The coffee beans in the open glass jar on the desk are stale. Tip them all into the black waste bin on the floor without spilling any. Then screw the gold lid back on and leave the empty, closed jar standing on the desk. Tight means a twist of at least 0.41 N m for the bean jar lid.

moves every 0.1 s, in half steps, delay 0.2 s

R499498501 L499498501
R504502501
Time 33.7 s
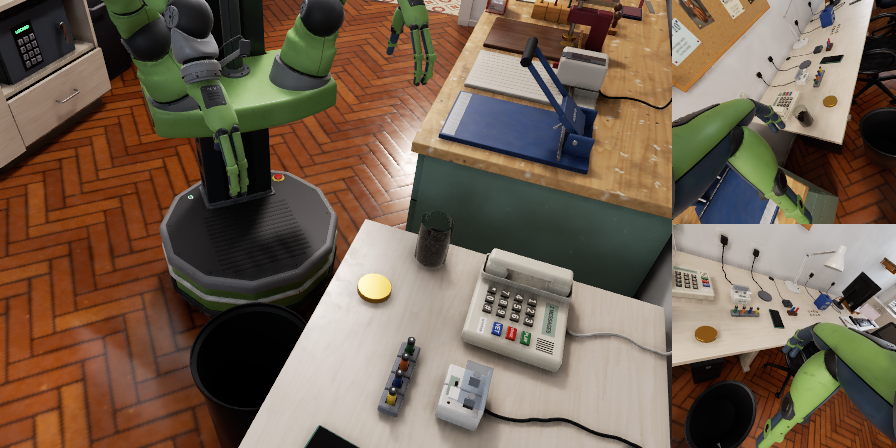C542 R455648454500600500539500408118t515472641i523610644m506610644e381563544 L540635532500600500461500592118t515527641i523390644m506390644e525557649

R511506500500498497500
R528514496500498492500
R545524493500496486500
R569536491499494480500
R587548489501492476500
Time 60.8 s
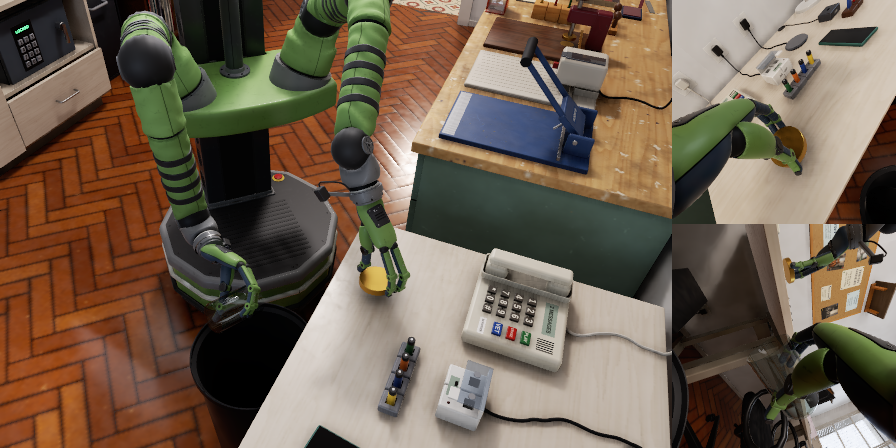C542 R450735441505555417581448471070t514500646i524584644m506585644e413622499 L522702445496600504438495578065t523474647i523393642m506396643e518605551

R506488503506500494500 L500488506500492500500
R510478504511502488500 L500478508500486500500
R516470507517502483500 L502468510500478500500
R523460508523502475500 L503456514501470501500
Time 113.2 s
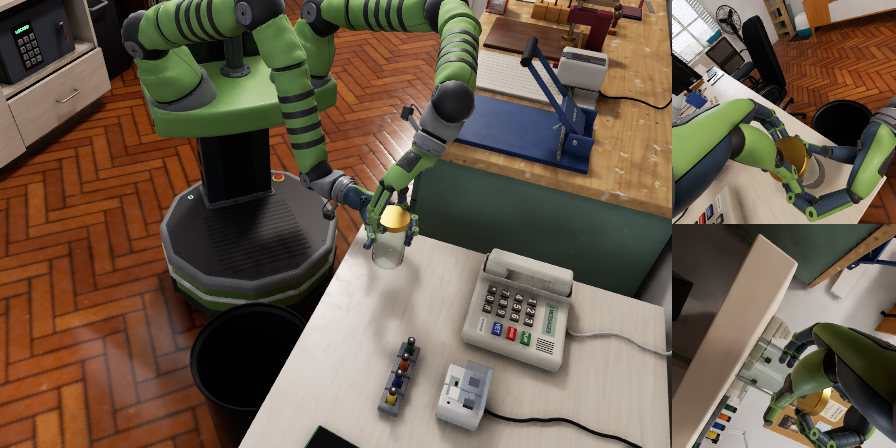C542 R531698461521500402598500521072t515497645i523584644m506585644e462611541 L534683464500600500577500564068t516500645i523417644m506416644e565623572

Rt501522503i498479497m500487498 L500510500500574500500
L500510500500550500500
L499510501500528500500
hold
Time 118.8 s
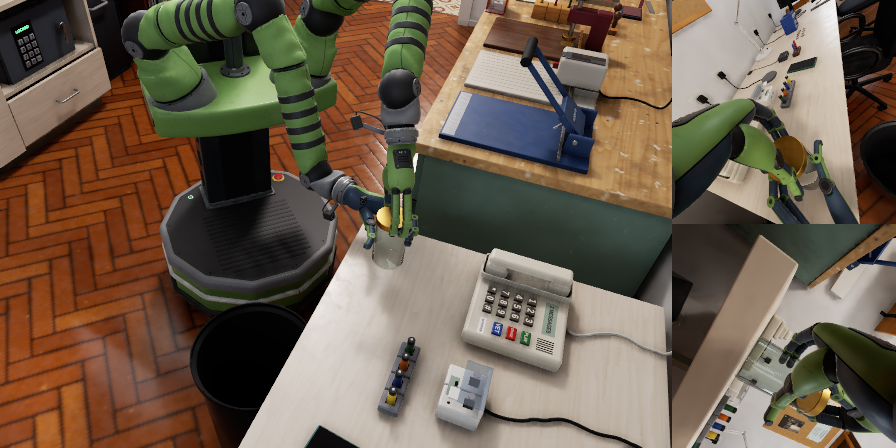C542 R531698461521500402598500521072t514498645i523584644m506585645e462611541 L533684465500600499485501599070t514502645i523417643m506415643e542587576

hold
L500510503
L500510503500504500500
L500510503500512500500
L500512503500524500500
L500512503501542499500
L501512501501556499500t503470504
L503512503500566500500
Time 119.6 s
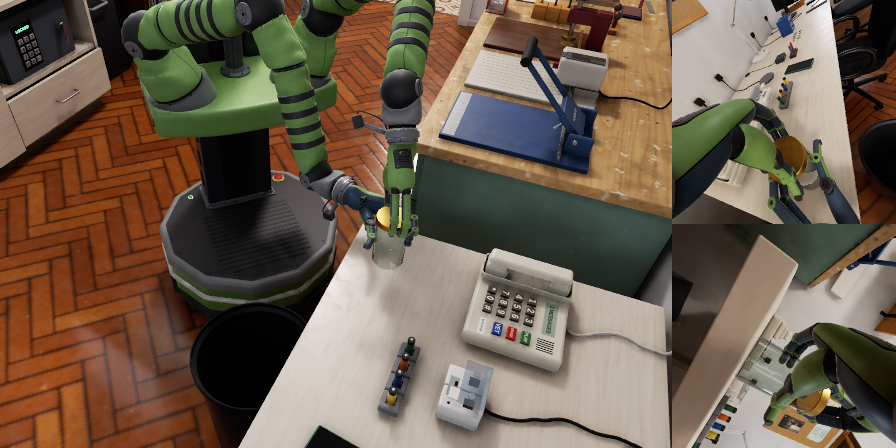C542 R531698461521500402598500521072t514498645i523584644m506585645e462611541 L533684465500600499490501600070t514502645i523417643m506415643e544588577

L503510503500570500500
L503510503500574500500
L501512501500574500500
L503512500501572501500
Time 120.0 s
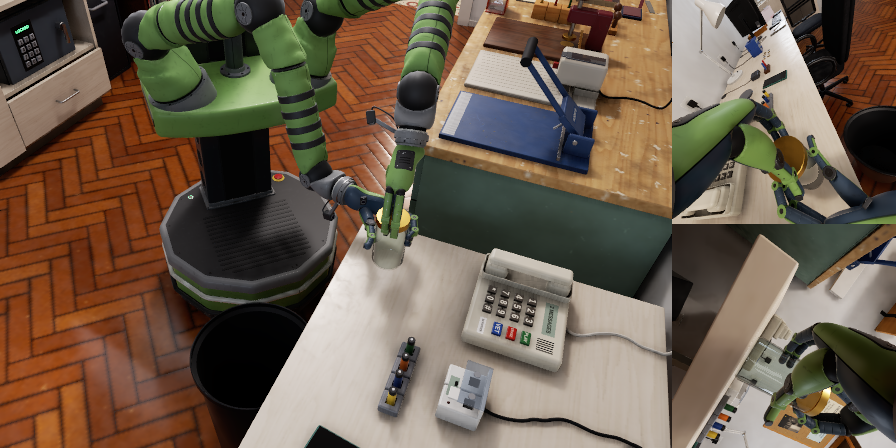C542 R531698461521500402598500521072t514497645i523584644m506585645e462611541 L533685465500600499523501597070t515501645i523417643m506416643e557599578

L503510500501568501500
L501510501501566501500
L501512501500566500500t498470503i499520497m500510499
L500512500500566500500
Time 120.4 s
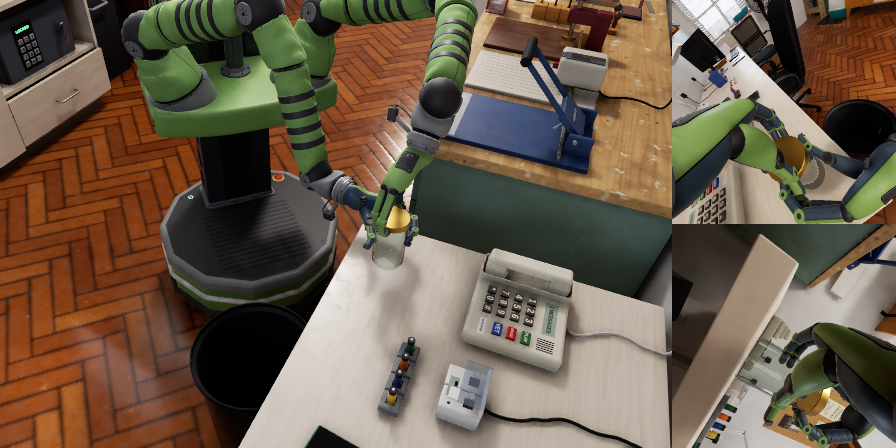C542 R531698461520500402598500520072t514497645i523584645m506585645e462611541 L534685464501600500558500581070t517501645i523417643m506416643e565614576

L500512500500562500500t495471503
L499512501500552500500
L499510501500540500500
R497498500500500500500 L497498500500490500500t493471503
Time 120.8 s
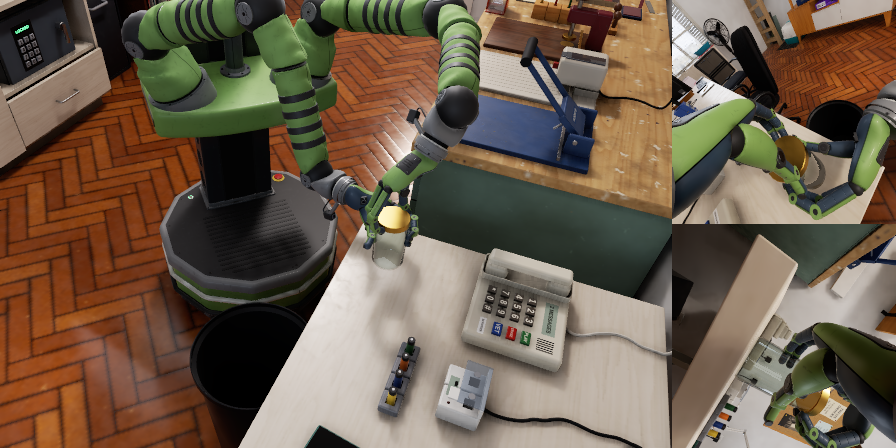C542 R531698461520500402598500520072t514498645i523584645m506585645e462611541 L534684464500600499582500557070t520501645i522417644m505416644e565625571

hold
Lt492471503
hold
R497498503 L499500501
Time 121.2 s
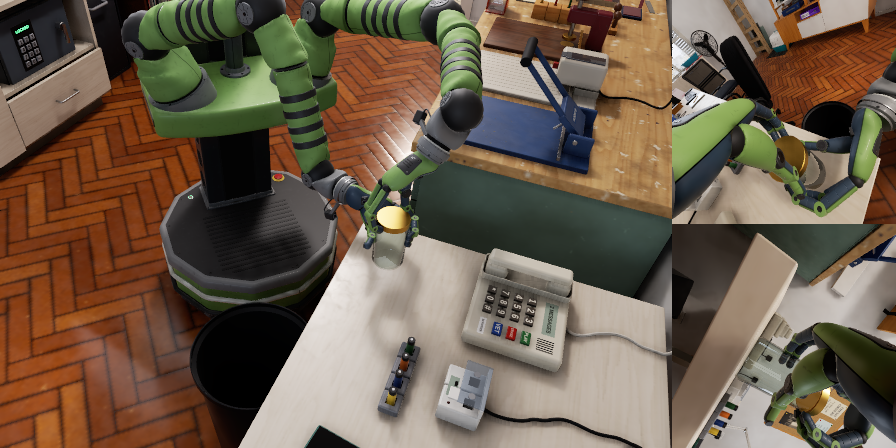C542 R531698461518500402598500518072t514498645i523584645m506585645e463611542 L534684464500600499584500554069t516501646i523417644m505416644e564625570

Rt501513502i499487498m500492498 Lt499484503i499512499m501507499
Rt500502501i500498500m500499500 Lt500497501i500502500m500501500
Rt500499500i500501500m500501500 Lt500501500i500499500m500499500
Rt500499500i500501500m500501500 Lt500501500i500499500m500499500
Rt500499500i500502500m500502500 Lt499501500i500498500m500498500
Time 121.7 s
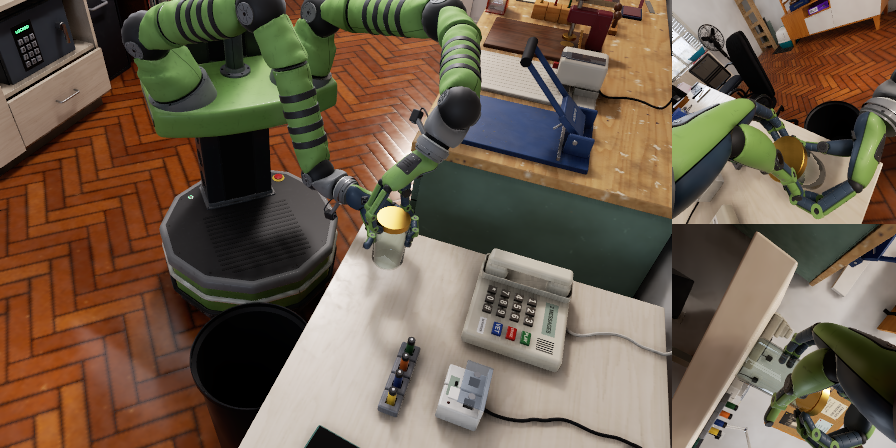C542 R531698461518500402598500518074t514497645i523585645m506585646e463611542 L534684464500600499583501556071t514501646i523416644m506415645e564624570

Rt500498500i500502500m500502500 Lt499501500i500498500m500497500
Rt500493500i500508499m500509499 Lt500507498i500492500m500493500
Rt501488497i500513499m500513498 Lt500512500i500488500m500489500
Rt502486498i500516499m500515498 Lt501516498i500485500m500486499
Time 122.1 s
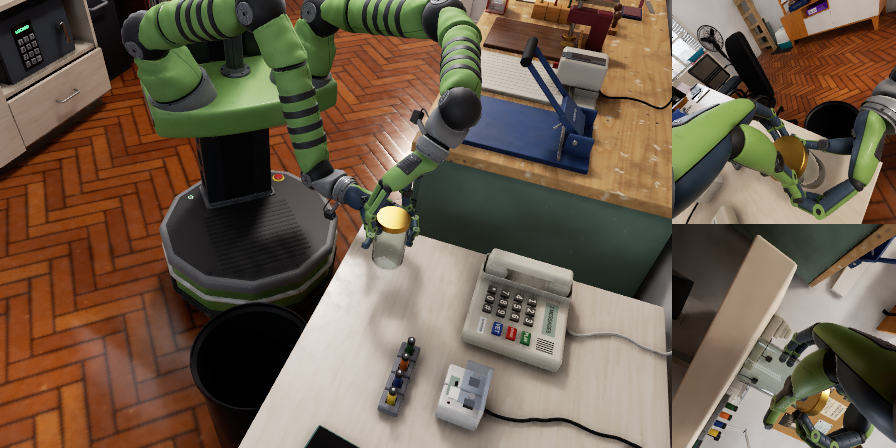C542 R531698461519500402598500519080t514494645i523588645m506589646e463611542 L534684464500600499583501555077t514504645i523413644m506412644e564625570

Rt501485497i500516500m500515499 Lt501517496i500484500m500484499
Rt500489498i500510500 Lt501513495m500488499
Li500494500
Rt500497499 Lt500503499
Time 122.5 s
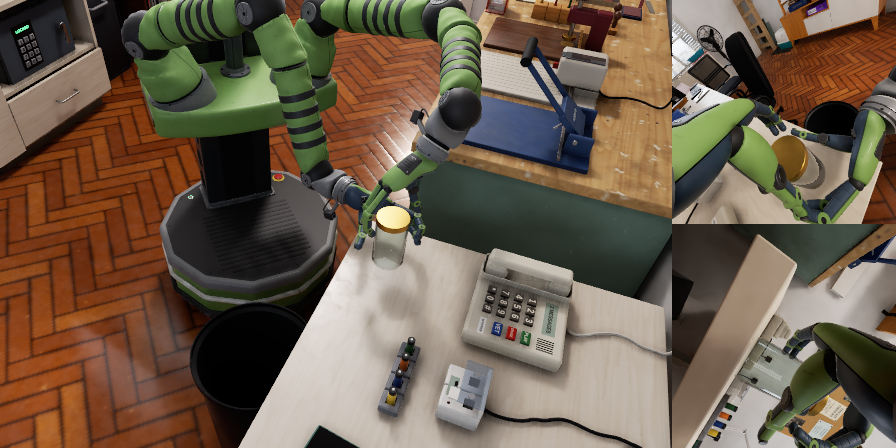C542 R531698461519500402598500519116t515477643i523609644m506608644e462611542 L534684464500600499583501555115t515523643i523393644m506393644e564625570

hold
hold
hold
hold
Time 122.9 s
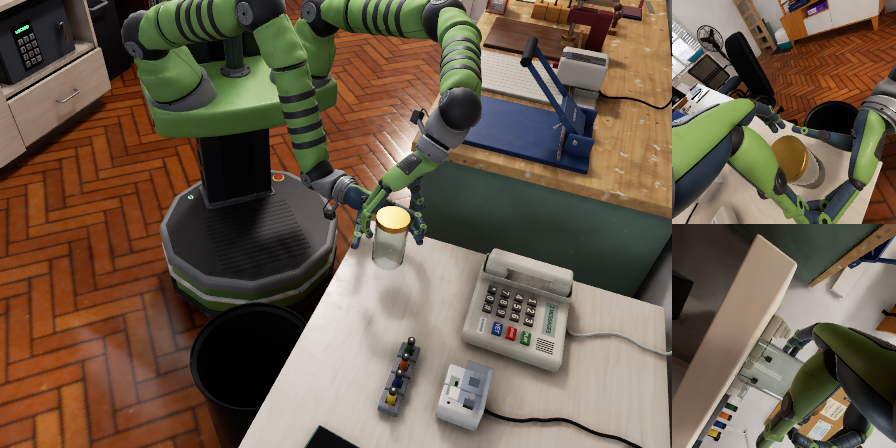C542 R531698461519500402598500519118t515472641i523610644m506611644e462611542 L534684464500600499583501555118t515528641i523390644m506390643e564625570

hold
R497498503 L497494500
R496496510 L496486502
R494494524 L497470503500498500500
R490490543 L496450507500492500500
R486484561 L496428513500486500500
R482478580 L493408519501478499500
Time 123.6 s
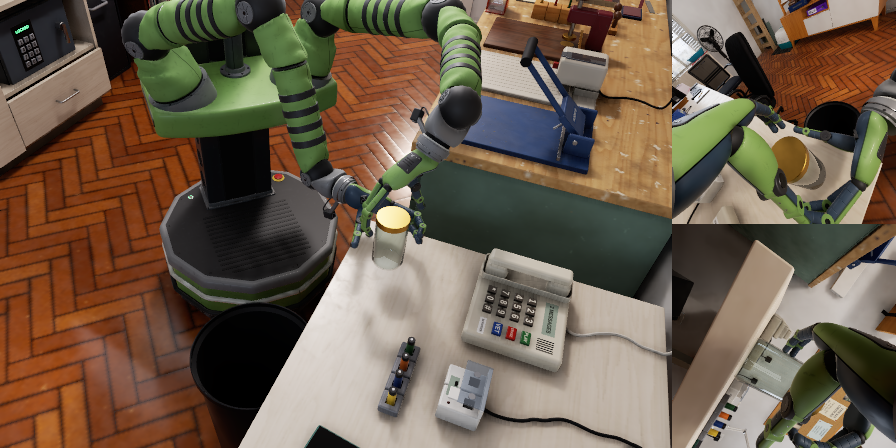C542 R531698462519500402598500519118t515472641i523610644m506611644e463610542 L534683464500600499583501555118t515528641i523390644m506390643e564624570

R479470595 L491400524501474499500
R479466604 L492406526503472500500e497434538
R479464601 L491420524501474501500e500446535
R480466588 L493442519501478501500
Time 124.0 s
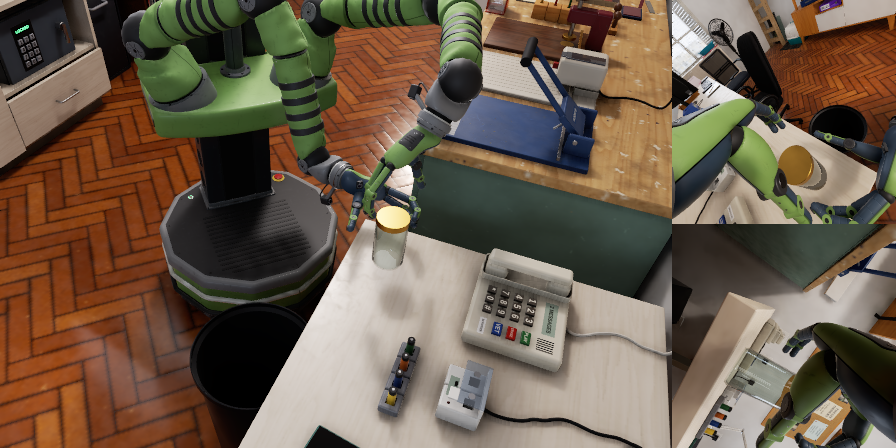C542 R529695473520500402598500520118t515472641i523610644m506611644e463605548 L534670466500600499577500564118t515528641i523390644m506390643e564614575

R483470570 L495460514500484500500
R487478551
R492484534
hold
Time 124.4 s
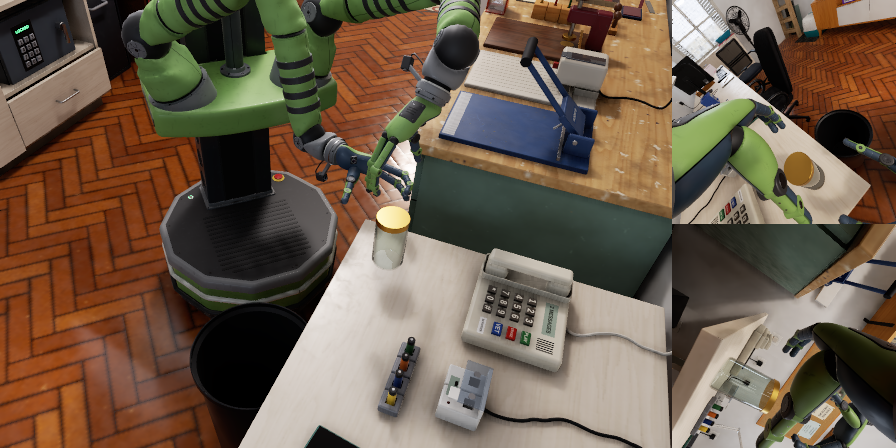C542 R526690488520500402598500520118t515472641i523610644m506611644e462597556 L533659470500600500568500573118t515528641i523390644m506390643e564606580

hold
hold
R496498502
hold
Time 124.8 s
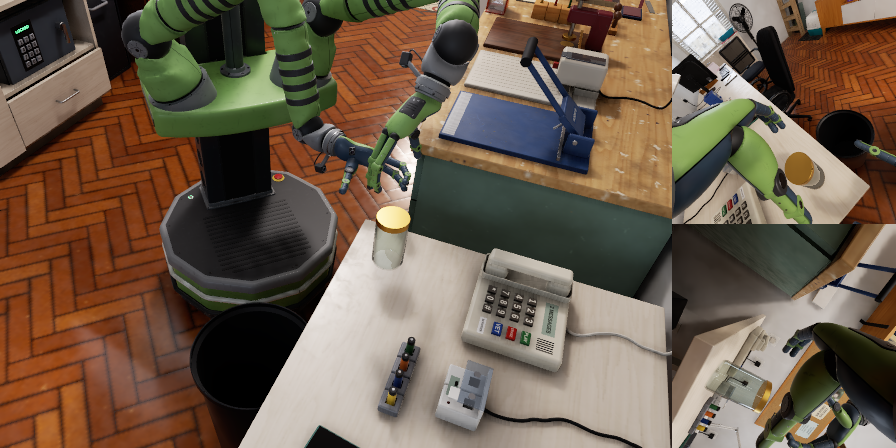C542 R525688493519500402598500519118t515472641i523610644m506611644e462595558 L533658470500600500567500574118t515528641i523390644m506390643e563605581

hold
hold
hold
hold
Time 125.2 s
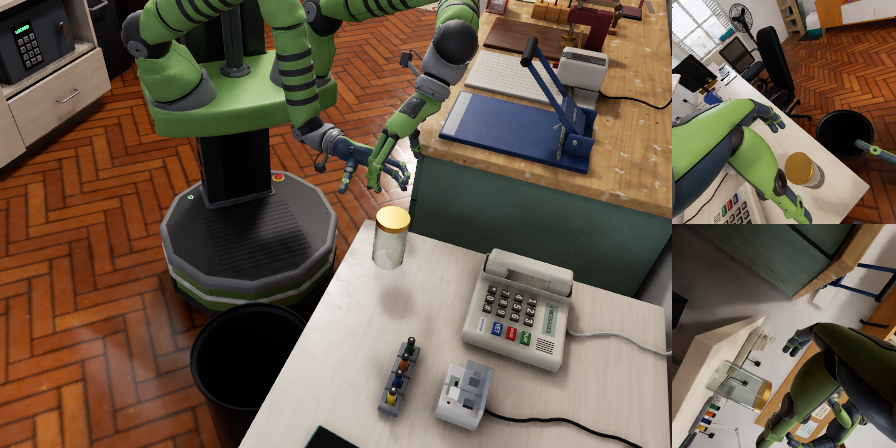C542 R525688493519500402598500519118t515472641i523610644m506611644e462595558 L533658470500600500567500574118t515528641i523390644m506390643e563605581

hold
hold
hold
hold
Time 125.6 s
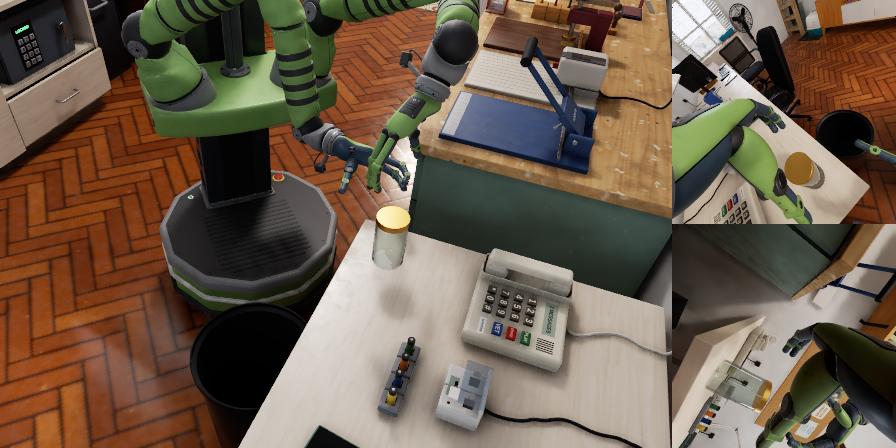C542 R525688493519500402598500519118t515472641i523610644m506611644e462595558 L533658470500600500567500574118t515528641i523390644m506390643e563605581

done
